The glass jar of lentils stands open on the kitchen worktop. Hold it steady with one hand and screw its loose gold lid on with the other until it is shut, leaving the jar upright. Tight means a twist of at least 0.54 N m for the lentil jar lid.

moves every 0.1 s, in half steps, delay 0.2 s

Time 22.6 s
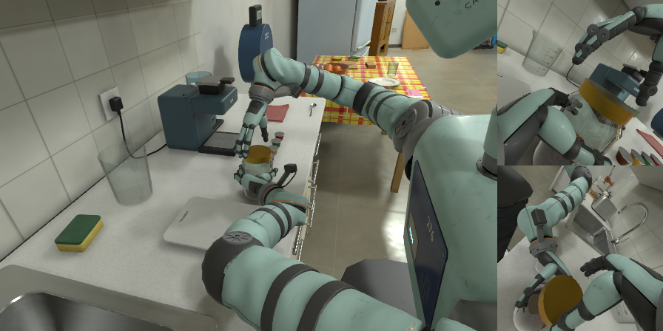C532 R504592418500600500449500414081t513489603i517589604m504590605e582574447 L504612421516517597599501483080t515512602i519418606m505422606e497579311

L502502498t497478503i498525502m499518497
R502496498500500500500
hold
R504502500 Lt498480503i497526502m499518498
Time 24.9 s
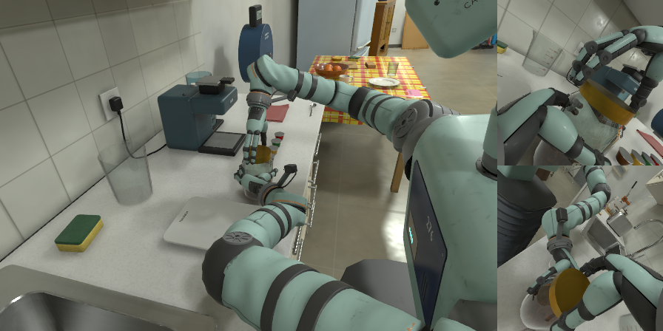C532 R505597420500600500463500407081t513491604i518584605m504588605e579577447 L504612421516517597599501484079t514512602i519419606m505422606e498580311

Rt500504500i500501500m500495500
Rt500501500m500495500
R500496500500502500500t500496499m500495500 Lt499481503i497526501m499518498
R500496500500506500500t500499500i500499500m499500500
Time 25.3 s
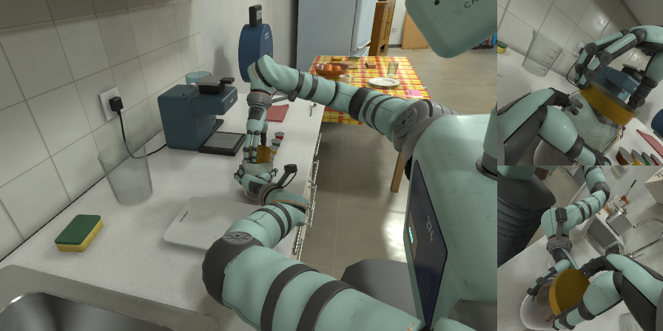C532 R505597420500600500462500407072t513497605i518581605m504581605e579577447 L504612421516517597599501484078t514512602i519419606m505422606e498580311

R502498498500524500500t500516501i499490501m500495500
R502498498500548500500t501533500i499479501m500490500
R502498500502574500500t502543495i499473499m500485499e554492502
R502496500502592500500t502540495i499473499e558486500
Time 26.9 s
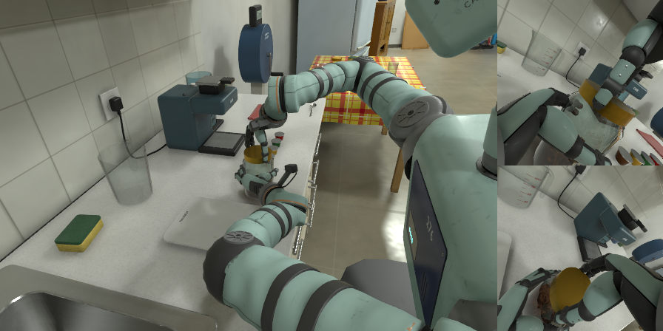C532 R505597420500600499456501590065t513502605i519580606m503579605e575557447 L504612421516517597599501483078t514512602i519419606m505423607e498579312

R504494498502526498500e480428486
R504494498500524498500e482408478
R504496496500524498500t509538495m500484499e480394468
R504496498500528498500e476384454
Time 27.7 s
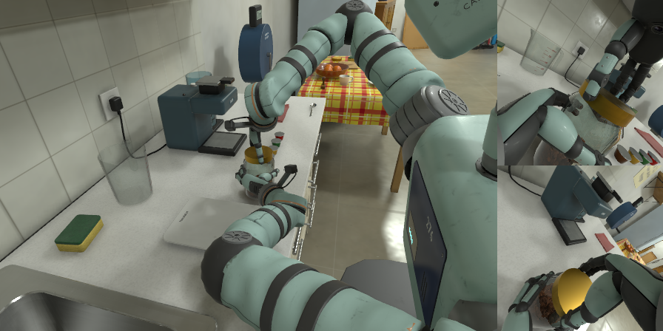C532 R505597419500600500494500600065t506502605i521579606m505581605e562524436 L505612421518517597598501481078t514512602i519420607m505423607e497579311

R506494502500514500500
R504494502500512498500e490486484
R504494500500510498500t514539494
R504494498500510498500e488486484
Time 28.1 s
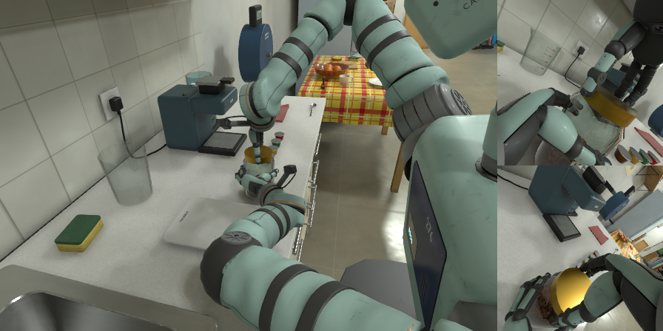C532 R505597420499600500505500600065t511502605i521579606m504580605e558513427 L504612421518517597598501481077t514512602i518421607m505423607e497579311

R504492498500510498500
hold
Rt515539494i494471498m499485499
hold
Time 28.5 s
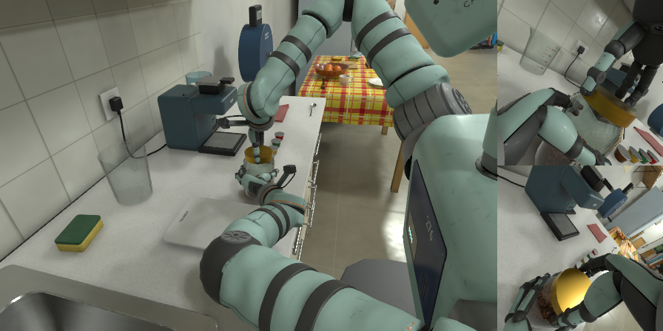C532 R505597420500600499507501600065t511502605i521579606m504580605e557510425 L504612421519517597598501481077t514512602i518421607m505423607e497579311

hold
R502496498500500500500t516539494
Li499523501m498516497
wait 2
Rt502536494m501484498
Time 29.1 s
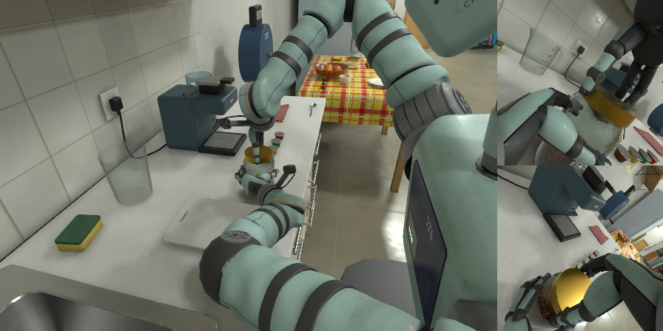C532 R505597420499600499504501600065t516502605i519579606m503580605e558511426 L504612421519517597598501480078t514512602i518421607m505423607e497579311

Rt500536494
hold
Rt499527497i498478499m501488499 Lt502483503i499518501m499512498
Rt500509500i499493501m500496500 Lt499495502i499506501m500504500
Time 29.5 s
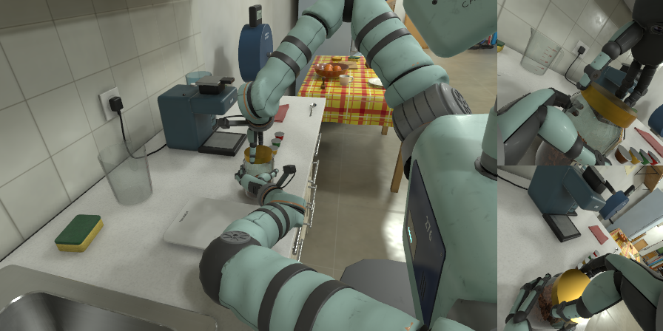C532 R504597420499600499505501600063t522504606i518579606m502580605e558511426 L504612421518517597598501481078t514513602i519420607m504423607e497579311

Rt501500500i500501500m500501500 L498498498t500501500i500499500m500499500
R506490498500508498500t501499500i499501500 L498496498t499501499i500499500m500499500
R506484498502510498500t501498500i499501500m500501500 L498494500t500500499i500499500m500498500
R504474498i499501500m500501500e504498500 Lt500500499m500498500
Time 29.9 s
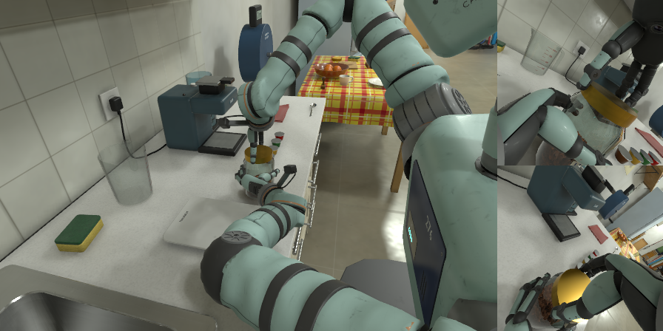C532 R505597420499600499506501600067t522502605i520581605m503582605e558510425 L504612421517517597598500482081t514516601i519417606m505422607e497579311

R504464498502500498500t499494500i499505500m500505500e516506512 L500494496t499504498i500493497m500493500
R504450502504486500500t495491499i499507499m500508500e534514526 L500494486t499510493i499487493m499482494
R504440508508470500500t493491498i499505499m501506500e550524536 L498494470t496514489i499479487m499476488
R508438518516462502500t493494499e558530538 L494492442t499510492i499479486m499478487
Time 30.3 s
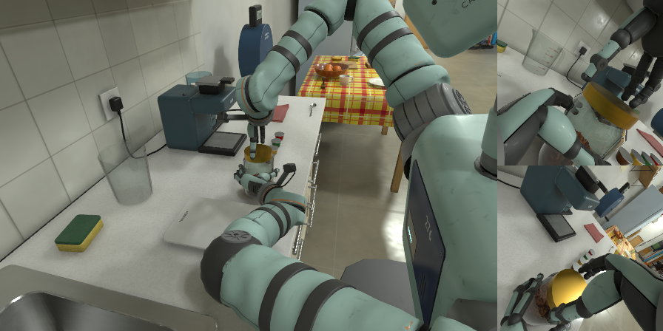C532 R505593420500600500509500600072t522499605i519584605m503584605e560510426 L504612421517517597599500483081t514517600i519416606m505419607e497579311

R510440528524460506500e562540540 L490486416i499484489
R510448536532462508500t497498499e560544538 L486480406t501502497m500492493
R512460544536466508500e560550536 L486476406
R514468550538470510500e564558534 L488468408
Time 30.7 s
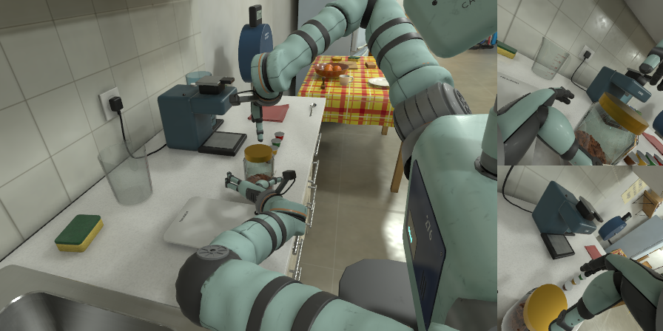C532 R506580425496599511484489598081t515490604i518589604m503590605e573517434 L502610410516518597599500484081t512530590i518393592m504393595e489578302

R516474550538472512500e566562528 L488464414
R516482540532478510500 L492466434
R512488528522486508500 L496474454
R506494514512494504500 L498484474
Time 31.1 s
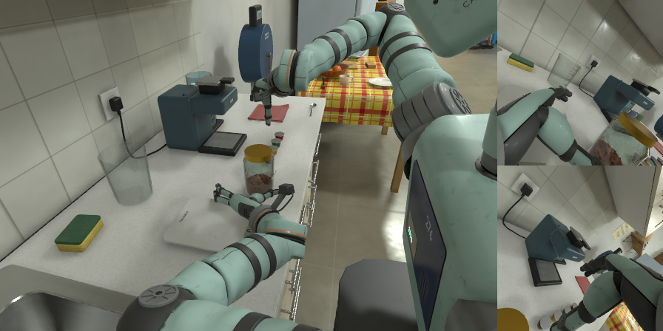C532 R508573436484592535463462585081t513489603i518589604m503590605e587529441 L498605390516518597599500484081t513531589i518390590m504390591e479574286

R502496502
hold
hold
hold
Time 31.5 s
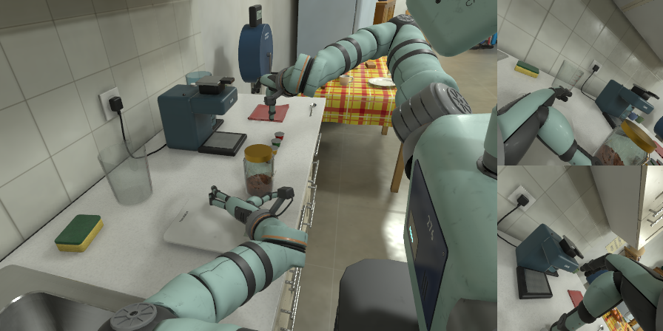C532 R510571441479588543460452578081t513489603i518589604m503590605e592533442 L498601384516517597599500484081t513531588i518390590m504390591e477572280

hold
hold
hold
hold
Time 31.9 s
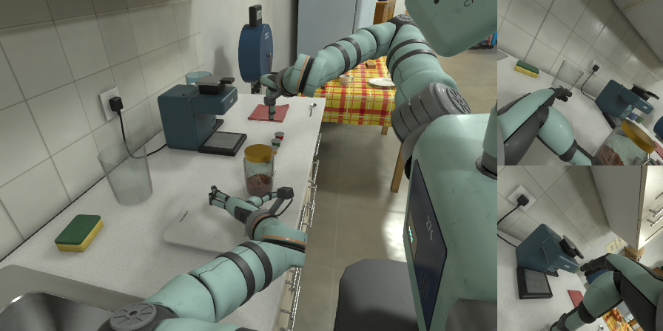C532 R510571441479588543460452578081t513489603i518589604m503590605e592533442 L498601384516517597599500483081t513531588i518390590m504390591e477572280

hold
hold
hold
hold
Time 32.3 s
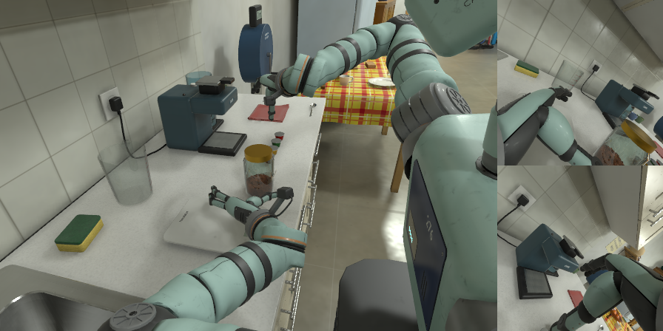C532 R510571441479588543460452578081t513489603i518589604m503590605e592533442 L498601384516517597599500483081t513531588i518390590m504390591e477572280

hold
hold
hold
hold
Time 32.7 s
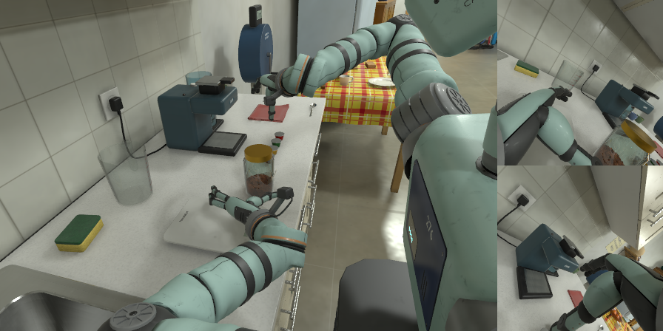C532 R510571441479588543460452578081t513489603i518589604m503590605e592533442 L498601384516517597599500483081t513531588i518390590m504390591e477572280

done
